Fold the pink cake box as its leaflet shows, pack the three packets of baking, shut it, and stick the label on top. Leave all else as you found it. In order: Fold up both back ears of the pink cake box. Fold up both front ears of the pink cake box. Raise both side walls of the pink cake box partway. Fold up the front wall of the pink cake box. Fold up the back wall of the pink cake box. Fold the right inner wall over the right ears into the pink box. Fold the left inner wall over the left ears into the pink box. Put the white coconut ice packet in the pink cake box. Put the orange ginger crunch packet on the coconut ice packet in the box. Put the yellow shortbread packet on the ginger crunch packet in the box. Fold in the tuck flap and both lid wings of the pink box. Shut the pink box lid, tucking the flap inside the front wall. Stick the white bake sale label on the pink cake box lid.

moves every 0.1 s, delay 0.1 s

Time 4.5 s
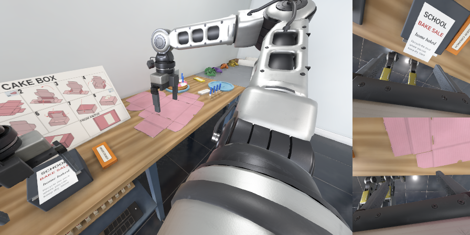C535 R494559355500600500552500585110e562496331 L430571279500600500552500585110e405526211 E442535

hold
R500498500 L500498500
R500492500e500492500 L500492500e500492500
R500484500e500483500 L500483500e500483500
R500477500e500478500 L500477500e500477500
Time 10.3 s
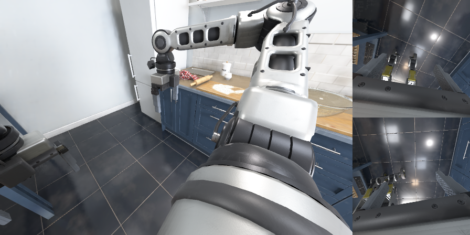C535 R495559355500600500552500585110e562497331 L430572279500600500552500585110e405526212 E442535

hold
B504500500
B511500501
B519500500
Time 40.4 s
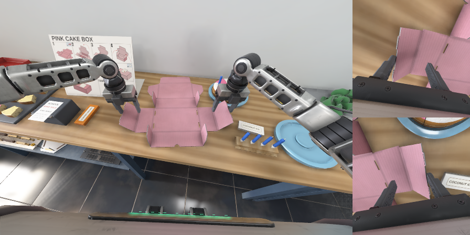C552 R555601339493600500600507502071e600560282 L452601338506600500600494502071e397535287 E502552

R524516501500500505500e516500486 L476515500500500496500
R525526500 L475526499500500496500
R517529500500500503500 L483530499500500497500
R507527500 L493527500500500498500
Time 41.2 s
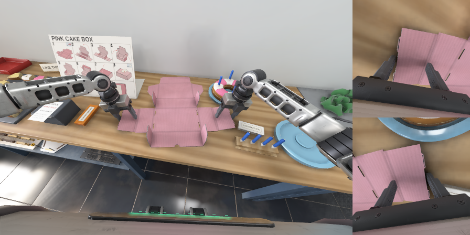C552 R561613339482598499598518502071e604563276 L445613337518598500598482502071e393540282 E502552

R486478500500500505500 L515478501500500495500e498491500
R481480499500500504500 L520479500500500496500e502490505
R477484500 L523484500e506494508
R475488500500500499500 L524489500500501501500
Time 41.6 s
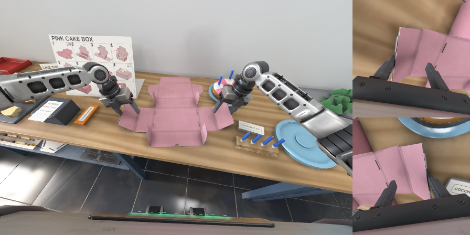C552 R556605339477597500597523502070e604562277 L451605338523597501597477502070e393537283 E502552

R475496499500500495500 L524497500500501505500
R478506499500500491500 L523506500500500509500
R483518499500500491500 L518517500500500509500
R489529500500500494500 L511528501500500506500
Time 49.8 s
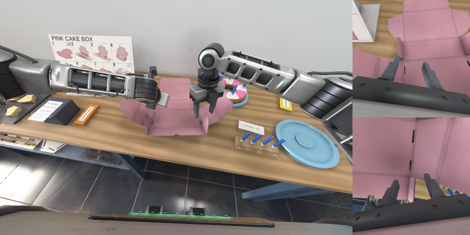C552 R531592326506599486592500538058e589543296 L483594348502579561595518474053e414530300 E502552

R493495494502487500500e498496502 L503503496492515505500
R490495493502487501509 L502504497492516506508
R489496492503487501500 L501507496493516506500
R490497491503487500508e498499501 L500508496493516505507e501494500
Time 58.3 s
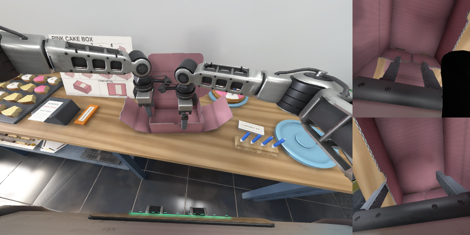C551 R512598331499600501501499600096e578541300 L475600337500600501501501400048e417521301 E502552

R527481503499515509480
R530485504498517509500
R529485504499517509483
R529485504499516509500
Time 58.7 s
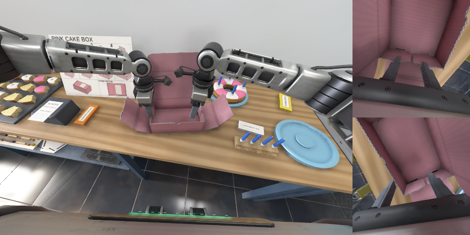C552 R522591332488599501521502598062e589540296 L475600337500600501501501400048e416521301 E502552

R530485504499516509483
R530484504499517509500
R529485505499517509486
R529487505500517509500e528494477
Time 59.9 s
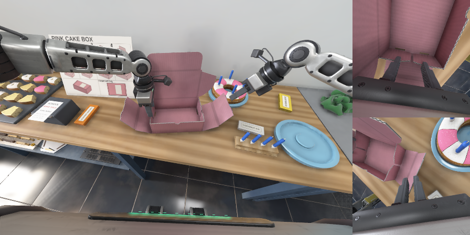C552 R562582340455587522577525558012e622539267 L475599337500600501501501400048e416521301 E502552

R512518507499516509500
R500524505499516509500
R491529503499517509503
R487531502500517509500
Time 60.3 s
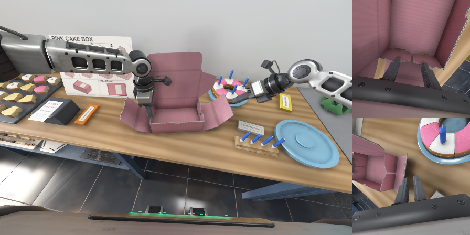C552 R566591342450581532585537538012e625542260 L475599337500600501501501400048e416521301 E502552

R488525501500513507495
R493512500500506504500
hold
R500500501
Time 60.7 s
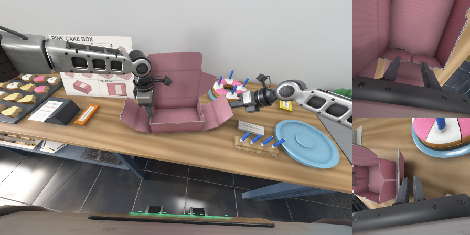C552 R562599342449576540586544525010e625546258 L475599337500600501501501400048e416521301 E502552

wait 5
R499501500
hold
hold
hold
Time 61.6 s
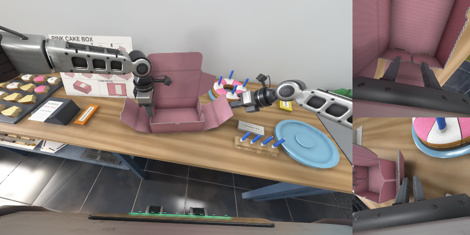C551 R562599342449576540586544525010e625546258 L475599337500600501501501400048e416521301 E502552

R492496504500499500510
R483491508500497500521
R477487508e493498516
R475486504500499500512
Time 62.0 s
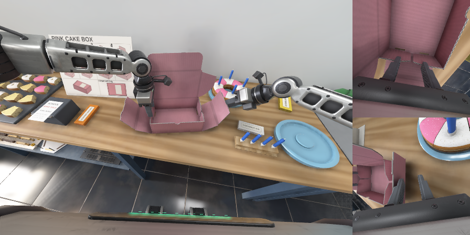C552 R556596344448576539585544527031e623546263 L475599337500600501501501400048e416521301 E502552

R474487502
R474489501500500500515
R473492501
R473495501500500499510
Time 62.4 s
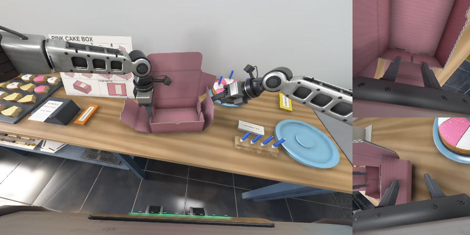C551 R546591345448576539585544528058e621546267 L475599337500600501501501400048e416521301 E502552

R474499501500501498500
R474501500500502497506
R471507499500503496500
R469514498500503494500
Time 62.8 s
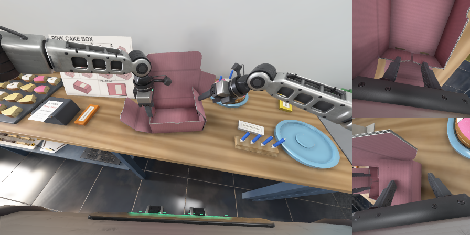C551 R535590345452578540587541526074e616547273 L475599337500600501501501400048e416521301 E502552

R475521498500504493500
R484526498500504492496
R494529498500505491500
R501528499500505490485
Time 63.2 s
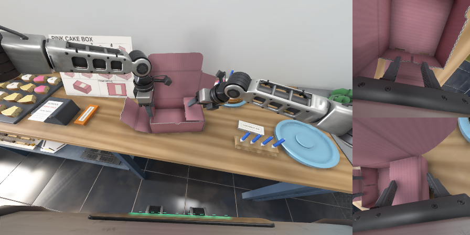C551 R526599344463582543593531521070e607552280 L475599337500600501501501400048e416521301 E502552

R506523499500505489500e491504506
R510519498500506489484
R511513499501506489500
R510510498500505489485
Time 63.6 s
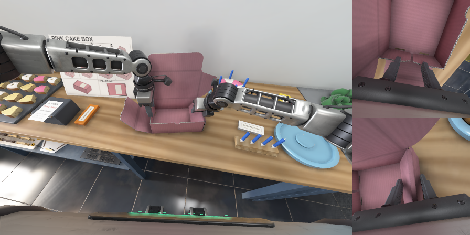C551 R529608343479586546598517513039e603554283 L475599337501600501501501400048e416521301 E502552

R509505499500505489500
R509503500500506490489
R508503502501505492500
R506503504503503494490 L497508499
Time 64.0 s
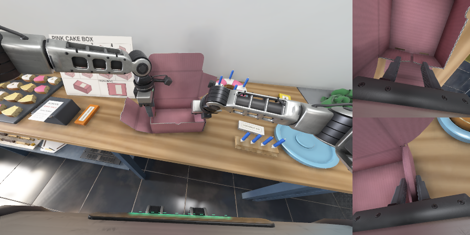C551 R530609342493588548600505506022e600555285 L476599337501600501501501400048e417521301 E502552

R506503504503501496490
R505503504501501497490 L497508499
R504504504500501497491
R504504503500501497492
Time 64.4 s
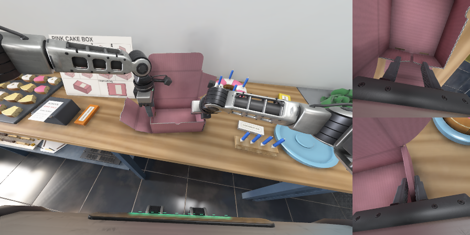C551 R531609343496586550600502504014e599555286 L475599337501600501501501400048e416521301 E502552

R503504503500500497493
R501504502500500498495
R500504502500500499495
R500506502500500500497
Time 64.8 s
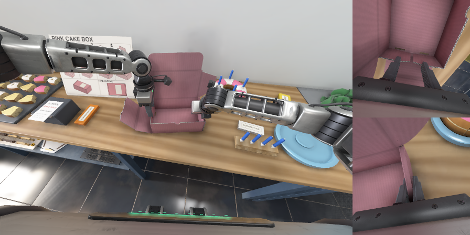C551 R532609343498586550600500505009e599555286 L475599337501600501501501400048e416521301 E502552

R500514502
R501523502
R501529502499500500507
R501532501498501500500
R501522502
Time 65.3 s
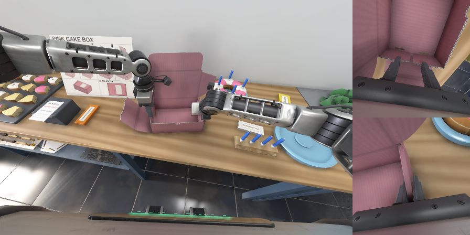C551 R532612343497586551600500505010e598557286 L475599337501600501501501400048e417522302 E502552

R501519502
hold
hold
hold
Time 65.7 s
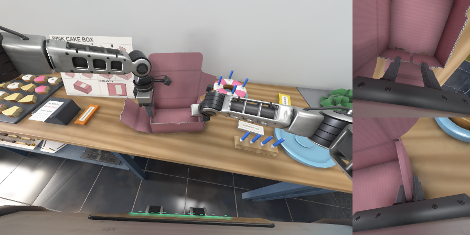C551 R532614344498587550600500505009e598558286 L475599337501600501501501400048e417522302 E502552

hold
R501512502 L498493500
R501506502e500499500 L497479499499499500496
R501505502 L493475500500494497500
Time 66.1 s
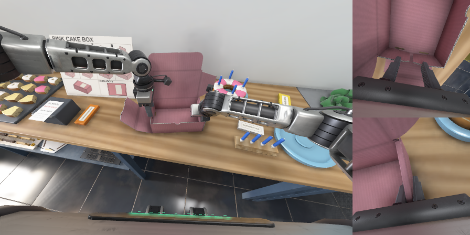C551 R532614343498587550600500505009e598558286 L475598337500600500501500400048e416521301 E502552

L487480497500488493496
L482485496500485492500
L481486497500484491496e473493481
L482487497500484491500e474496480
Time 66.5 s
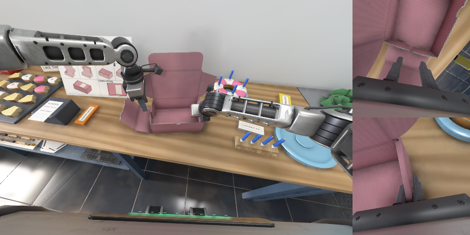C551 R532614343498587550600500505009e598557285 L470589335508600501516500401039e407518295 E502552

L481488498499484492496
L481491498499485492500
L481493500500485491496
L480496501500484491500
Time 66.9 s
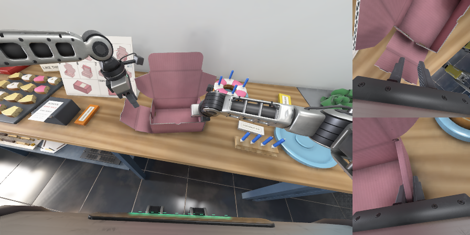C551 R532614343498587550600500505009e598557285 L462584334520598504538496408031e396517286 E502552

L479498502499484492496
L478501504500485492500
L477504505500485491496
L477505505500484491500
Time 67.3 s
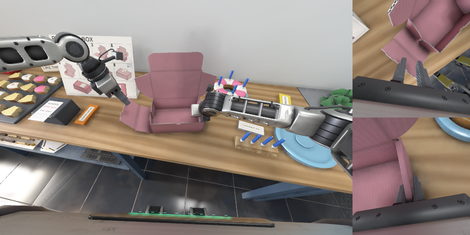C551 R532614343498587550600500505009e598557285 L453582334531595510558490419023e387520277 E502552

L477505506500484492496
L478506506500485492500
L479507506500485491496
L483509505499485491500
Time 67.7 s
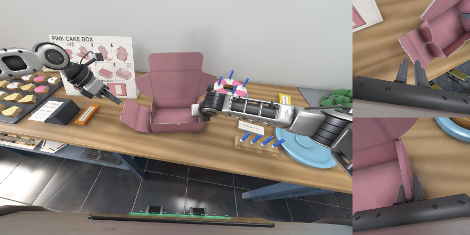C551 R532614343498587550600500505009e598557285 L443584336539590519573481434015e381523267 E502552

L488511505499484492500
L496515505500484492500
L504518504500484492500e497504495
L509521503500485492500e499502500
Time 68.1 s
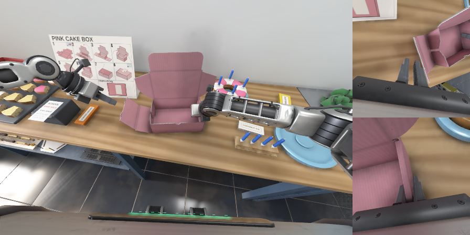C551 R532614343498587550600500505009e598557285 L438589338545585528583471453011e379526261 E502552

L511521503500485491503
L512522503500484491500
L511521502500485492496
L508513502500491495500
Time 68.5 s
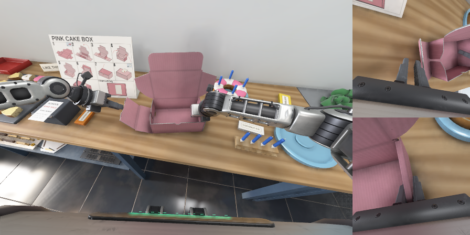C551 R532614343498587549600500505009e598557285 L442598339548579539588460473014e379528262 E502552

hold
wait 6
L500501501
hold
L500501501
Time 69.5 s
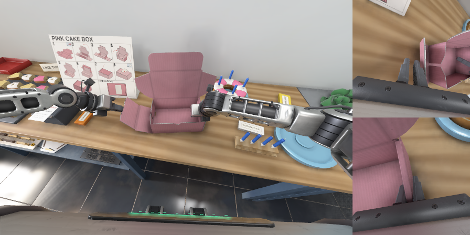C551 R532614343498587549600500505009e598557285 L444601340548576543588456480011e379529263 E502552

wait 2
L511493501500500500509
L522486501500499500520
L527482502
L526484503500500500513
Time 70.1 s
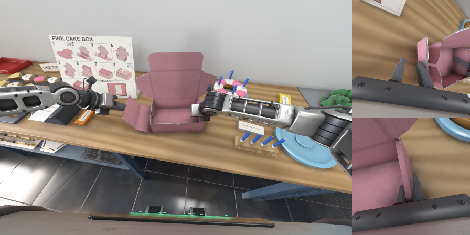C551 R532614343498587549600500505009e598557285 L450597340548576543588456481031e381528266 E502552

L526486504
L527489504500500500514
L528492504e510496519
L528495503500500500511e513495520
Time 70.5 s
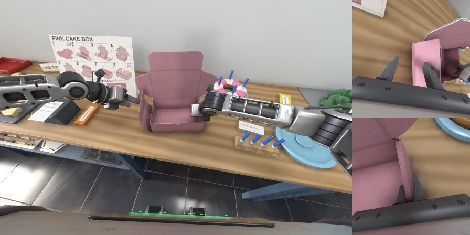C551 R532614343498587549600500505009e598557285 L459592341548576543588456480057e383527271 E502552

L527498503500499501500
L526501503500498503506
L529507502499497505500
L531514501499497506500
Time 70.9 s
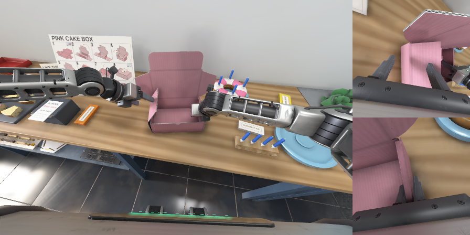C551 R532613343498587549600500504009e598557285 L472591342544578544589459482074e392526282 E502552

L525521500500497507500
L515526500500496508496
L506528499499495509500
L499527499499494510485
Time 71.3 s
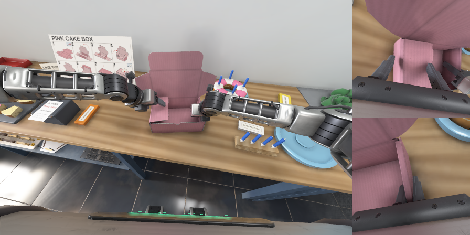C551 R532614343498587549600500504009e598557286 L481598342535582546594467487070e399530290 E502552

L494524498499494510500e514507510
L491520497499495511484e513503509
L489514498499495511500e512501508
L490510498499495510490
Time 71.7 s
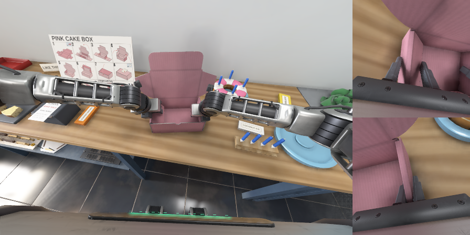C551 R532614343498587549600500504009e598557285 L479608341518586547598482495039e406533295 E502552

L490506499499494511485
L493502499500494510484
L497500501501496507500
L500499503503498504500
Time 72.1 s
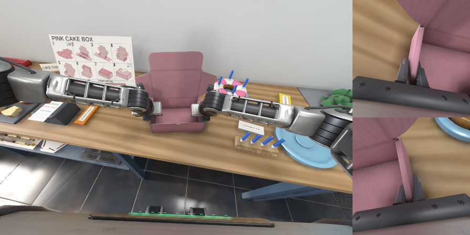C551 R532614343498587549600500504009e598557285 L476610340500588548600498504014e412533298 E502552

hold
L500500502
hold
L499500501500500500486
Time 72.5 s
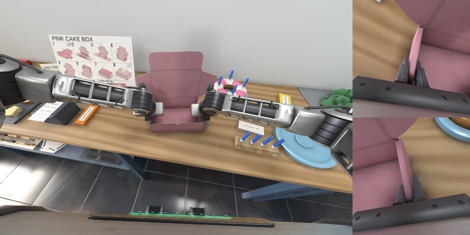C551 R532614343498587549600500504009e598557286 L476610341498587550600500505014e412533299 E502552

hold
hold
hold
hold
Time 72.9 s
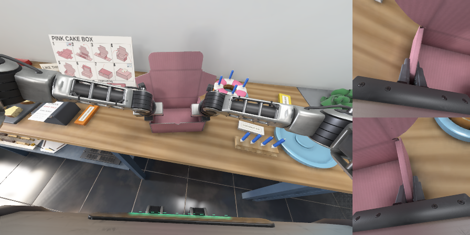C551 R532614343498587549600500504009e598557285 L476610341498587550600500505008e412533299 E502552

hold
L500510501500500500507
L500519501
L500525500
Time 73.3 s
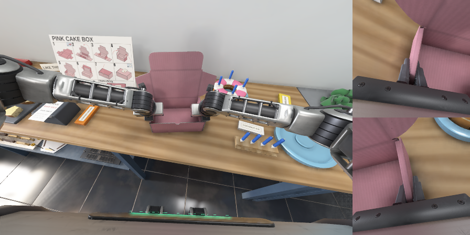C551 R532614343498587549600500504009e598557286 L476610341498586551600500504009e413534299 E502552

L500525499498500500507
L500522499e504508501
L500521499e504507501
L500518500501500500500
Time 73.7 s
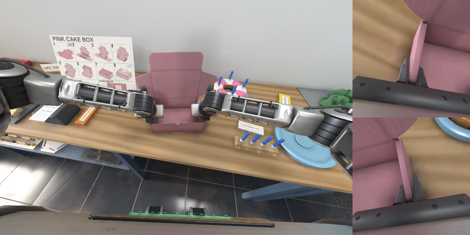C551 R532614344498587549600500504009e598557286 L476614341497587549600500504010e414536300 E502552

hold
hold
hold
hold
R500501502501499500521 L500508500501500500521
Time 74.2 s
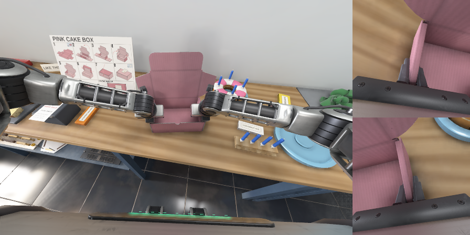C551 R532614344498587549600500504009e598557286 L476614341498587549600500505009e414536300 E502552

R500498502 L500500500
L500498501
L500498501
hold
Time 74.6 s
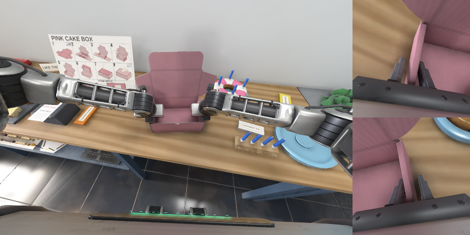C552 R532613343498587550600500505030e598557285 L476613341497587549600500505030e413535299 E502552

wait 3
R500500500
hold
L501501499
R500500499
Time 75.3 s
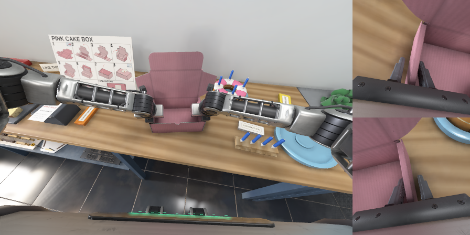C552 R532613343498587550600500505030e598557285 L476613341497587550600500505030e413535299 E502552

hold
R500500500
hold
R500497500500500500504 L500497500500500500504
R500479496 L500480497
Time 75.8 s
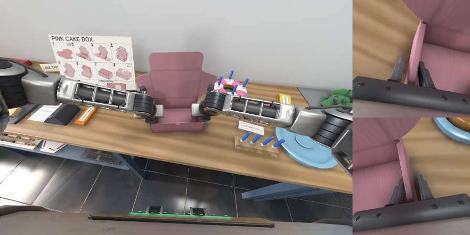C552 R532613343498587550600500505030e598557285 L476613340498587550600500505030e413535299 E502552

R501460491499501500506 L499460494500501500506e490475497
R507450487496501500500 L494449489497501500500e484468494
R514452485493499499504e506485501 L486451486493501500505e479469487
R521470488492493498500e519479494 L469470493491501500500e470480479
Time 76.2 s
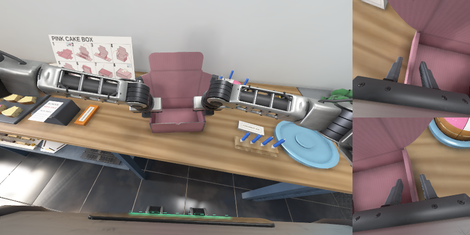C552 R533599340498588548600500504040e601551286 L475599338498588548600500503040e409527297 E502552

R526490491493487497504e523479488 L453490502491503501506e465491471
R529499493494484496500 L444501507491504501500e464497468
R528502492494482495504 L443502508491504501505e469499469
R529501493494482495500 L444501507491504501500e474500471
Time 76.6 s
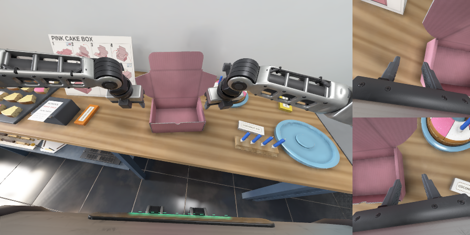C552 R543591335495592538598497520048e610543281 L457591337499593537600501499051e395521286 E502552

R529501493494483496504 L445501507491504501506e480500475
R530501493494483496500 L445501507491504501500e484501478
R529501493494483496503 L444501508491504501504e489502484
R529501493494483496500 L444503507491504501500e492503488
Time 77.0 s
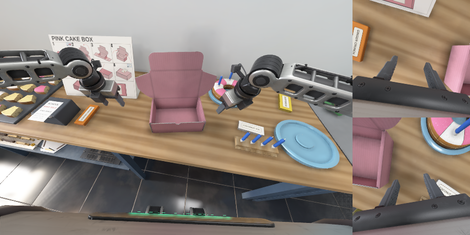C552 R556591332492596528589494545056e618540273 L434592340500597524600501494062e386521275 E502552

R529502493494483495503 L444506507491505501500e496501493
R529504493494483495500 L445509507492505501500
R529505493494483496500 L447511507492504501500
R528505493494483496500 L448515506491504501500
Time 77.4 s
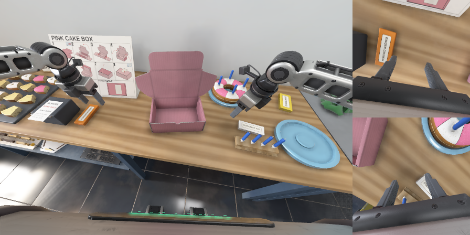C552 R568592329493598518574493566062e622537267 L410593343501599511599501487066e384522271 E502552

R528507493494483496503 L452517506492504501500
R528510493494483495500 L470511504495503501500
R527511493495483495500 L489504502
R527512493495482496500
